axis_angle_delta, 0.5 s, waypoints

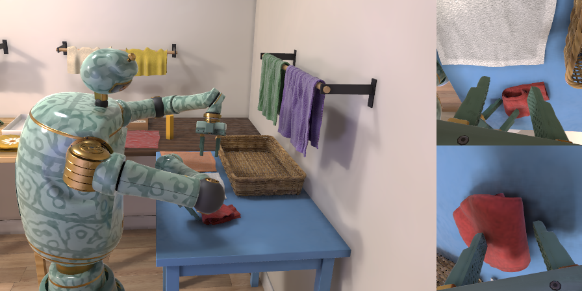R 431 29 35, 58 3 -82, -81 -4 -58, 58. L 471 251 162, -10 -33 -94, 95 -31 0, 47. Base. Camera 261 -1232 715, 15 93 -33, 99 -15 4

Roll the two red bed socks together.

right position: 0.9 0.1 -0.4; rotation: -0.09 0.99 -0.12 0.1; gripper: 3.9
left position: 0.0 0.0 0.0
base: 0.0 0.0 0.0
